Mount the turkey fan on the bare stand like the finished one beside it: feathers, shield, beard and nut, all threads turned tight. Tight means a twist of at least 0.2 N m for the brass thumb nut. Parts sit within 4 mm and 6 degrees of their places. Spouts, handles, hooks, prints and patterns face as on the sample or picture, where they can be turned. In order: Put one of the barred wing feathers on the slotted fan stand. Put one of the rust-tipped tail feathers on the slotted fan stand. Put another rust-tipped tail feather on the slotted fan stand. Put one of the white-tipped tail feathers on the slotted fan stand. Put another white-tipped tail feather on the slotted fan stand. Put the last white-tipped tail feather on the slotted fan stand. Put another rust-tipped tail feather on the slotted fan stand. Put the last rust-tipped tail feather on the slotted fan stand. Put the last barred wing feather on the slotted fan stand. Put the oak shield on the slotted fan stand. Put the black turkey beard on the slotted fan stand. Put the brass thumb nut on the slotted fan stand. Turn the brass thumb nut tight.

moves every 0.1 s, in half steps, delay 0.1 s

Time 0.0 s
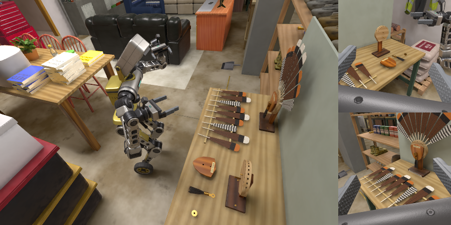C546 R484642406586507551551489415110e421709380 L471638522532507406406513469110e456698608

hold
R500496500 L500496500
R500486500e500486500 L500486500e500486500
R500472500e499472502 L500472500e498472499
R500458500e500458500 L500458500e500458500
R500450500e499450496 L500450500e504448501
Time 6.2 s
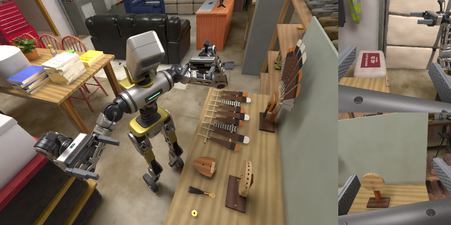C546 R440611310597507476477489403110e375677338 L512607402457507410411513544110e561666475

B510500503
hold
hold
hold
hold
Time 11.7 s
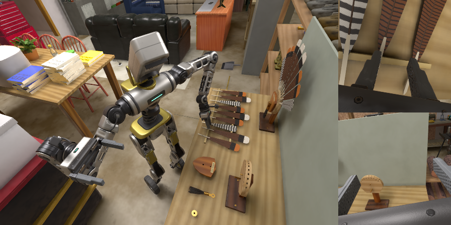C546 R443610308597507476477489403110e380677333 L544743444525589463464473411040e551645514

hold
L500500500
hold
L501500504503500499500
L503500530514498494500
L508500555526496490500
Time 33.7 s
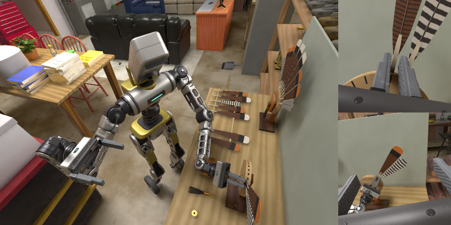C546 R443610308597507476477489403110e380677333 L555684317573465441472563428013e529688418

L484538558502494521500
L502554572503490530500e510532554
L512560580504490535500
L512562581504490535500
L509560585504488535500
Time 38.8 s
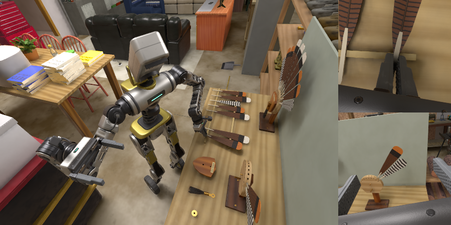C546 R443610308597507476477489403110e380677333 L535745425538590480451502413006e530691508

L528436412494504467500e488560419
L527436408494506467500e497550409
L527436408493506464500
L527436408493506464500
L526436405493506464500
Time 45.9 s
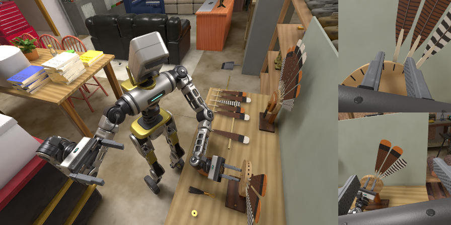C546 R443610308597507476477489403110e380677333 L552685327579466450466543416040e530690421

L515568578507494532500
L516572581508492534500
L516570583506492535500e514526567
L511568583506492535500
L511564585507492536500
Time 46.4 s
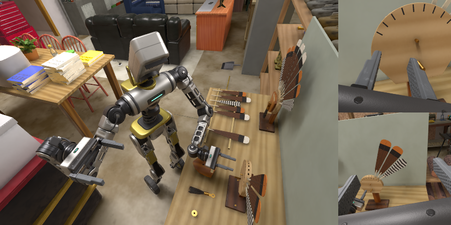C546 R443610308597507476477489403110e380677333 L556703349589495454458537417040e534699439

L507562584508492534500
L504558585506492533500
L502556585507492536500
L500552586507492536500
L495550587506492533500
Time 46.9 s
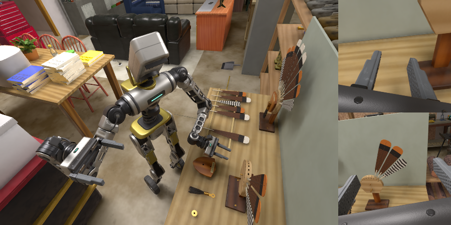C546 R443610308597507476477489403110e380677333 L558720372587529461453528416040e536703459

L494548586506492533500
L491544587507492536500
L489540589507492536500
L487538588508492534500
L485536587508492534500
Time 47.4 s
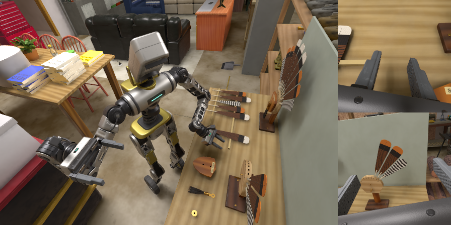C546 R443610308597507476477489403110e380677333 L555732397575558469451518414040e537701480

L482532589507492536500
L480528590507494536500
L478526589508494534500
L475524591508492534500
L473520590507492536500
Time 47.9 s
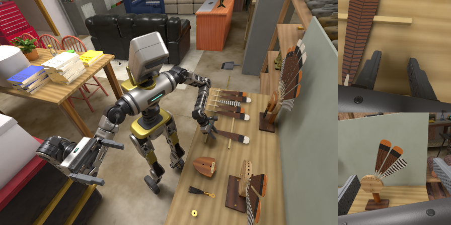C546 R443610308597507476477489403110e380677333 L550740421553582479453508412040e540689500

L470516589507492536500
L470514587508494534500
L475510572506494527500
L482504551504496520500
L490502526503498511500
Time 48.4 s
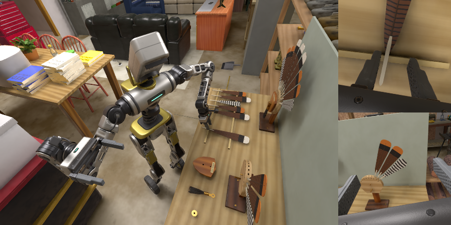C546 R443610308597507476477489403110e380677333 L543744444528595487457500410040e547664513

hold
hold
hold
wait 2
L503502499
hold
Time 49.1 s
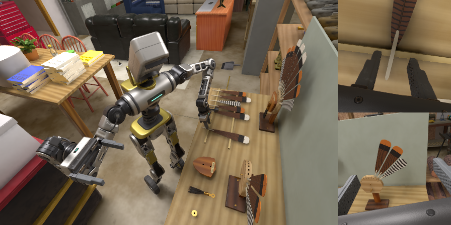C546 R443610308597507476477489403110e380677333 L542744446525596488457500410040e548659514

hold
hold
L499516502500500500480
L501532503500502500500
L501540503
L501540503500502500500
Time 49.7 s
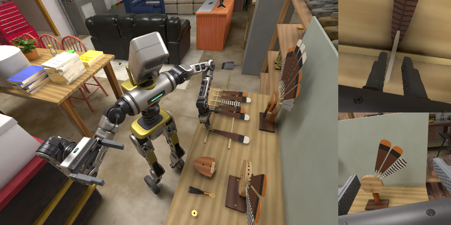C546 R443610308597507476477489403110e380677333 L543748446525596488457500410020e547662514

L499528502
L499514502
hold
hold
L500502500500500500480
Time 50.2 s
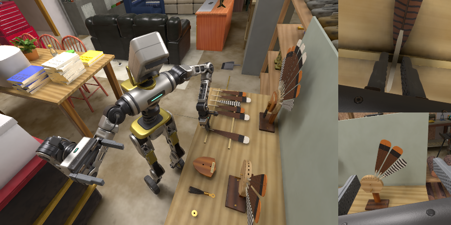C546 R443610308597507476477489403110e380677333 L543754446525596488456500410020e545666514

hold
hold
hold
hold
hold
L501490498
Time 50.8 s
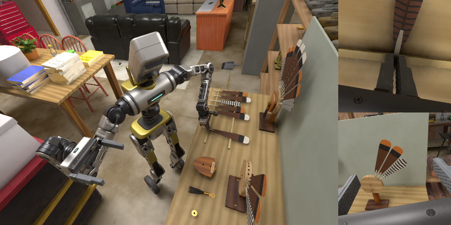C546 R443610308597507476477489403110e380677333 L543754446525596488456500410006e545666514

L501478496
L504468487499500496500
L507462471497500491500
L514462442495502482500
L520468418493502475500
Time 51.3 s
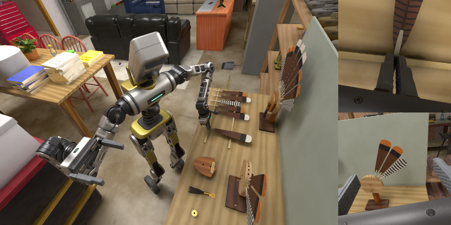C546 R443610308597507476477489403110e380677333 L544746441530594486456501410006e546665513

L523470402491502470500
L524468398489502467500
L520464397490502465500
L520460397490504465500
L520454397490504465500
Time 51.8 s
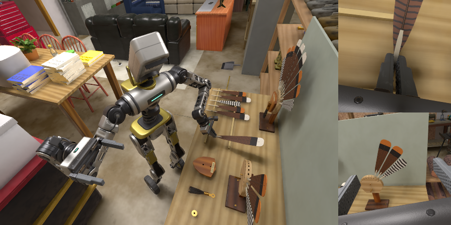C546 R443610308597507476477489403110e380677333 L550736411558578477455507411006e539694493

L517450400489502467500
L514448402489502467500
L514446404490504465500
L513442406490504465500
L511438407489504467500
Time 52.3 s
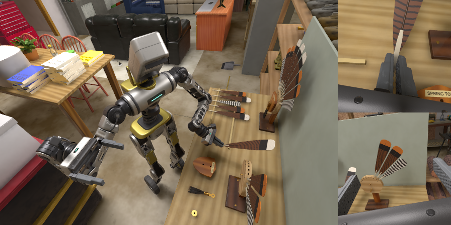C546 R443610308597507476477489403110e380677333 L554723387577556469456512411006e538702473

L508434408489504467500
L508432410489502467500
L507430412489502467500
L506428414489504467500
L504426415489504467500
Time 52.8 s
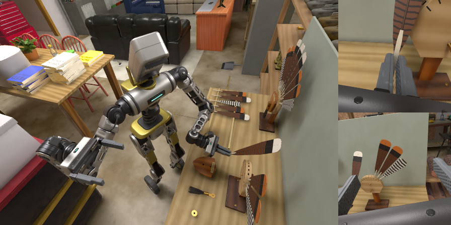C546 R443610308597507476477489403110e380677333 L556702360590523463459517411006e536700445

L501424416491504468500
L500422420491504468500
L500420420491504468500
L500420422491502470500
L499420424491504470500
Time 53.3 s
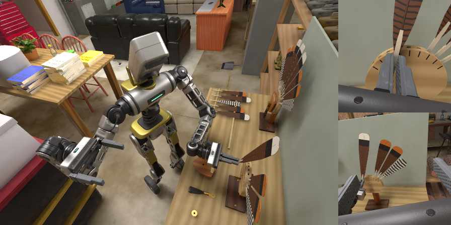C546 R443610308597507476477489403110e380677333 L556682339592494460462521410006e535693429

L500428433492504472500
L505442445493502477500
L513468464496502486500
L519492479498502493500
L519506492
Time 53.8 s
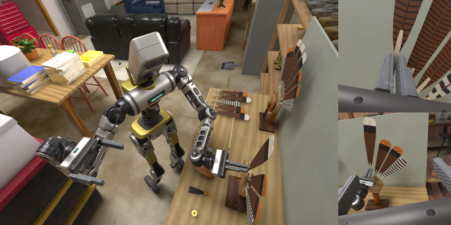C546 R443610308597507476477489403110e380677333 L557668324587473459465523409006e532683416

L516514497
L510518501
L505518504
L503516503
L501512503
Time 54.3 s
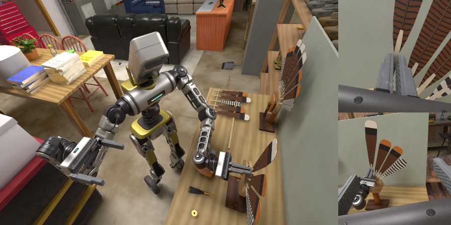C546 R443610308597507476477489403110e380677333 L561671324587473459465523409006e532683416

L499506502
hold
hold
L501514503
L502526507
L501534509
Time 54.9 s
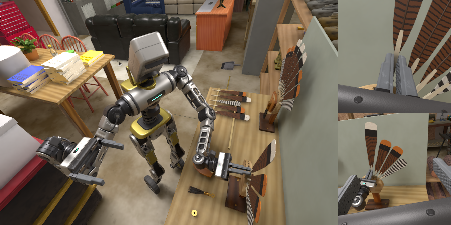C546 R443610308597507476477489403110e380677333 L561673324587472459465523409006e532684416

L502532507
L501524504
L499512502499500502510
L499504502499500502507
hold
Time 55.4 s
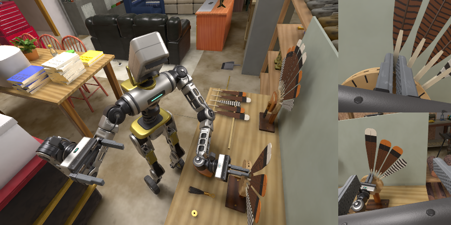C546 R443610308597507476477489403110e380677333 L561680326587473459465522409016e531686418

L500502500
hold
hold
L486498504
L472500510
L463508524
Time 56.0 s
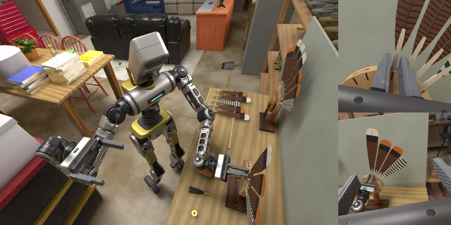C546 R443610308597507476477489403110e380677333 L559680327587473459465522409013e530687418

L464518539501500503527
L479538558503500505500e514526542
L498554573502498507500
L510564581501498511500
L513566586503498511500
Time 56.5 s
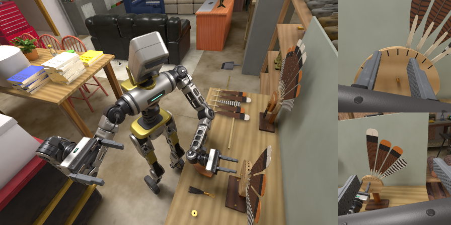C546 R443610308597507476477489403110e380677333 L554688339588477459464522409040e533693428

L512566588503498511500
L511564590502498513500
L513562590501498515500
L513560592503496516500
L510558593503496516500
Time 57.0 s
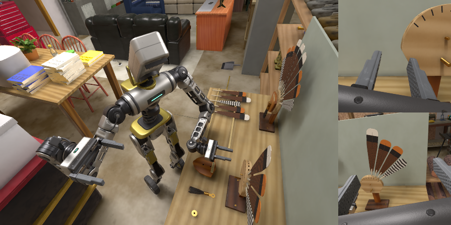C546 R443610308597507476477489403110e380677333 L557706364591489460462520409040e538700450

L510558595505498518500e514496580
L510556595505498518500
L509552597504496520500
L508550599504496520500
L508546601505496523500
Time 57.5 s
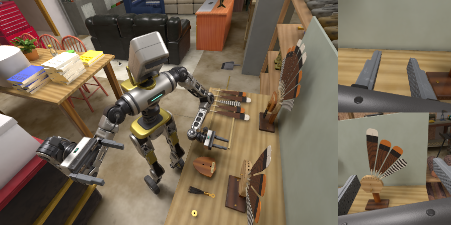C546 R443610308597507476477489403110e380677333 L560722390592507462461517409040e541699473

L505544602505496523500
L503542602505496525500
L503540604507496525500
L502536606506496527500
L501534608505496529500
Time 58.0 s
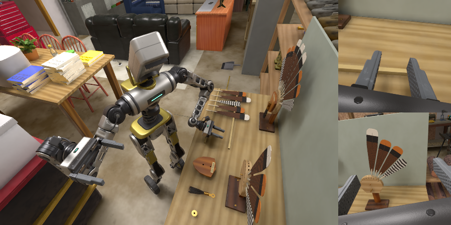C546 R443610308597507476477489403110e380677333 L562734418589530466461513409040e544688495

L500530607507496530500
L498526606507496530500
L497524608507496532500
L496520610508496534500
L495516609508496534500
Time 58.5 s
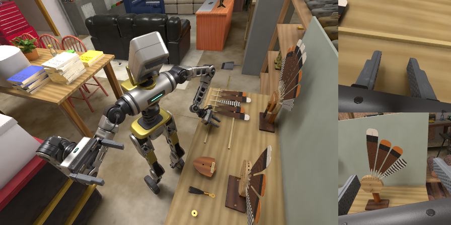C546 R443610308597507476477489403110e380677333 L562742448578556471461508408040e548665511

L492512611508496534500
L490508610509494537500
L489504608509494537500
L489502601508496534500
L490500583505496529500e490436497
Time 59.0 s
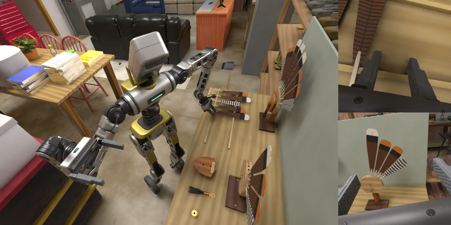C546 R443610308597507476477489403110e380677333 L560744478556580480463502407040e550636515

L492498558504498520500
L497498530503500511500
hold
hold
hold
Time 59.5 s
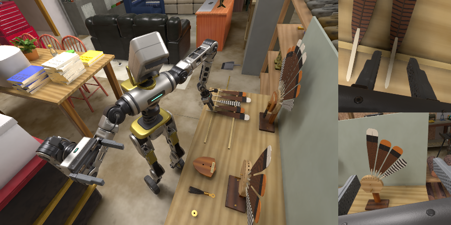C546 R443610308597507476477489403110e380677333 L559744492542589484464500407040e548625514

hold
hold
L499500497
hold
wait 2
L500510500500500500480
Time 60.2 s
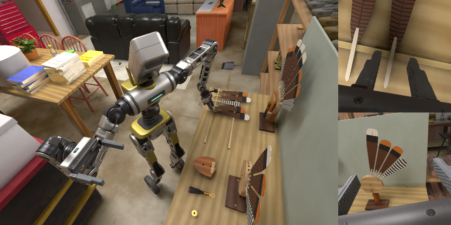C546 R443610308597507476477489403110e380677333 L558744492542589484464500407040e548625514

L500520500
L502532501
L501540503
L501534503
L500522500
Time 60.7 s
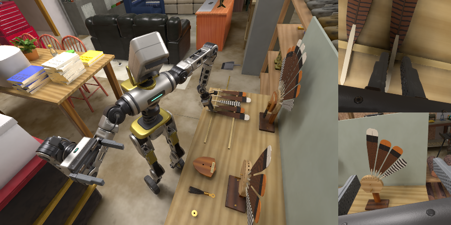C546 R443610308597507476477489403110e380677333 L559751492542589484464500407020e549632515

L500512500
L500506500
hold
L500500500500502500500
L500500500500502500480
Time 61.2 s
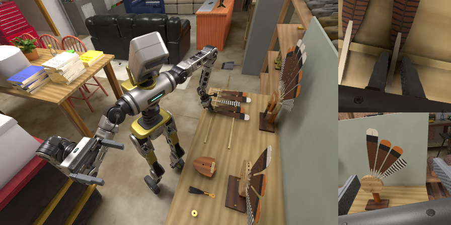C546 R443610308597507476477489403110e380677333 L559754492542589484464500407020e549636515

hold
hold
hold
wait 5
L501498503
hold
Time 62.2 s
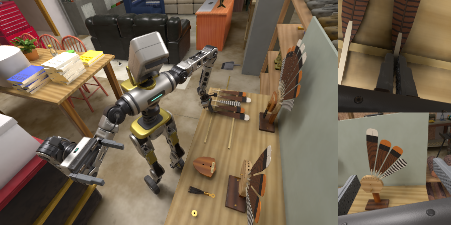C546 R443610308597507476477489403110e380677333 L559754492542589483464500407006e549636515

L500500500
hold
L500498500
L500490500
L499478497501500498500
L500468487499500496500
L502464473495500490500
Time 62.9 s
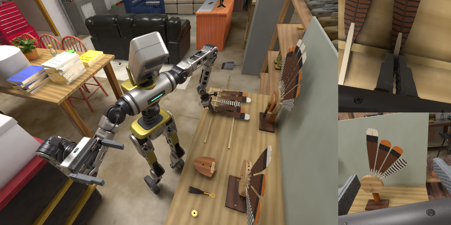C546 R443610308597507476477489403110e380677333 L559752492543589484464500407006e549633515

L504470447492500481500
L507478427490500472500
L507480412488500467500
L505478405486500464500
L504476401486500464500
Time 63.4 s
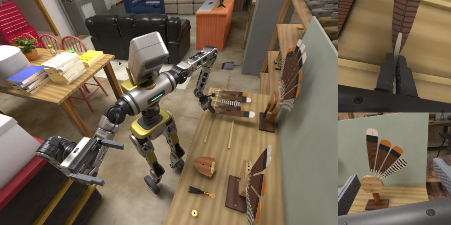C546 R443610308597507476477489403110e380677333 L560744477559577477464500407006e549638515

L504474401486500464500
L506470397486500464500
L506466395486500464500
L504462394488500465500
L502458396488500467500
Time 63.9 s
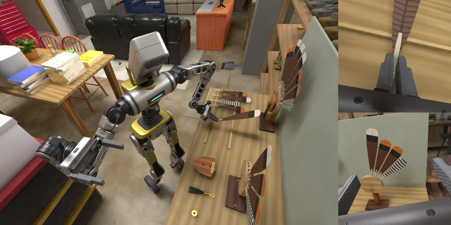C546 R443610308597507476477489403110e380677333 L561736448581549469464500407006e548664512

L502456396487500469500
L501454398489500469500
L501452398489500469500e492568432
L501450399488502471500e496556427
L500448401490502474500
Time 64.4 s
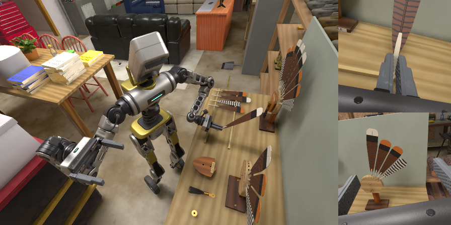C546 R443610308597507476477489403110e380677333 L561724420592519465465500406006e545687497

L500446401491500476500
L499444403491500476500
L499444405491502476500
L499442405492502479500
L499440405492500479500
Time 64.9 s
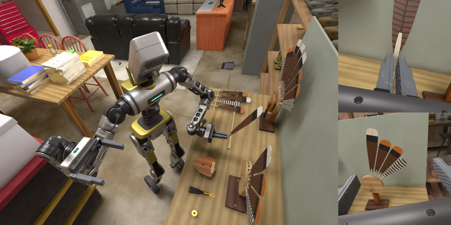C546 R443610308597507476477489403110e380677333 L560709393593493464464500407006e542698475

L498438407492500479500
L497438409493502481500e499492416
L497436409495502484500e501486416
L499434411495502484500e497484417
L498432413494502486500e492480420
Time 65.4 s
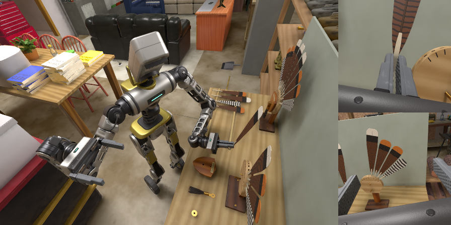C546 R443610308597507476477489403110e380677333 L560691367590473465464500407006e541698451

L498432413494500486500
L498432413494500486500
L498432415496502486500
L501438423497502489500
L506448435496500492500
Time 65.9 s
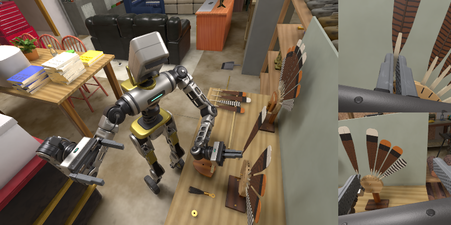C546 R443610308597507476477489403110e380677333 L559672343585459467464500407006e537691429

L515472454497500495500
L519492473
L521508486
L517514493
L509518497
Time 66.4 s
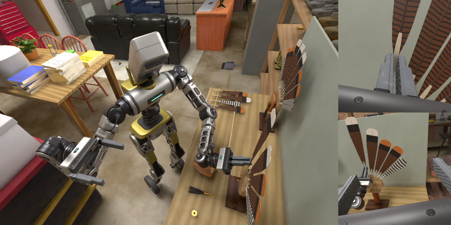C546 R443610308597507476477489403110e380677333 L562666332583455468464500407006e534685419

L503518499
L500516500
L500514500
hold
hold
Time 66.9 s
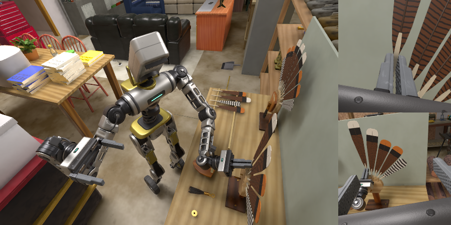C546 R443610308597507476477489403110e380677333 L564670331583455468464500407006e532686419

hold
L499514502
L499528502
L497536501
L497534501
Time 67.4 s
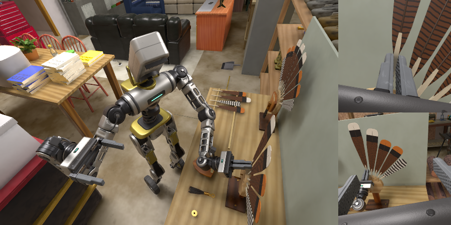C546 R443610308597507476477489403110e380677333 L564673331583454468464500407006e531686419

L497524501
L497514501500500500510
L497508501500500500507
hold
hold
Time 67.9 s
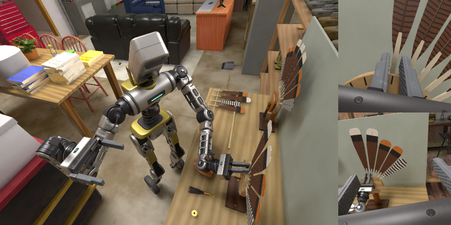C546 R443610308597507476477489403110e380677333 L564679331583454468464500407014e529688418

hold
hold
L486498504
L471498512
L462506528501500503500
L465514543501500503527
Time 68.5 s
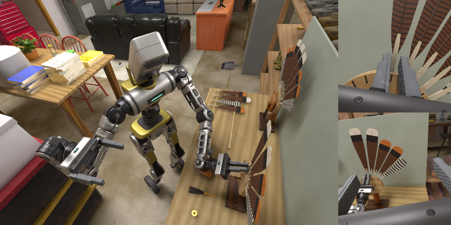C546 R443610308597507476477489403110e380677333 L560679332583455468464500407013e529689419

L480530563501500504500e523526553
L497544581502500507500e531526569
L509552591503500509500
L512554594503500509500
L514554595503500511500
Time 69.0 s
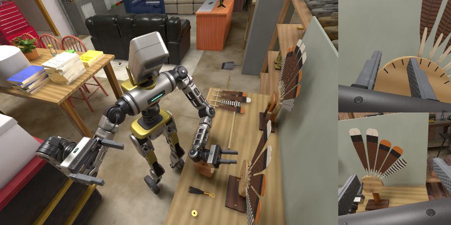C546 R443610308597507477477489403110e380677333 L557688351586461467464500407040e535696436

L515552597503498511500
L515550599505498512500
L513548598505498512500
L513548598504498514500e517492585
L513548598504500514500
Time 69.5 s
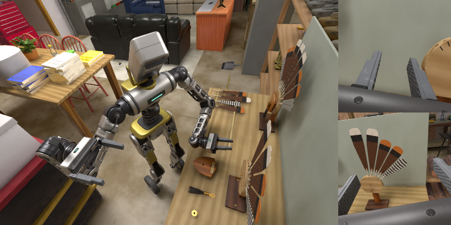C546 R443610308597507476477489403110e380677333 L561702378590472465464500407040e541700460

L515548599505500516500
L515546599505498516500
L512542600505498516500
L512542600507498517500
L513540603507498519500
